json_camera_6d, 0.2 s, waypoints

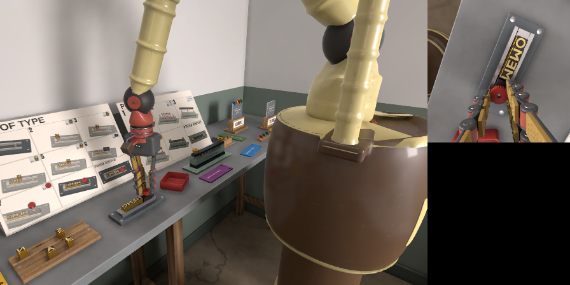R -212 141 794, -3 93 36, -98 -10 19, 23. Base. Camera 1332, 2 -93 -36
{"arm": {"position": [-0.212, 0.141, 0.794], "rotation": [-0.209, 0.351, -0.913, -0.978, -0.099, 0.186], "gripper": 0.023}, "base": [0.000, 0.000, 0.000]}

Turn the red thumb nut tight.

{"arm": {"position": [-0.210, 0.140, 0.794], "rotation": [-0.663, 0.255, -0.703, -0.748, -0.254, 0.613], "gripper": 0.013}, "base": [0.000, 0.000, 0.000]}
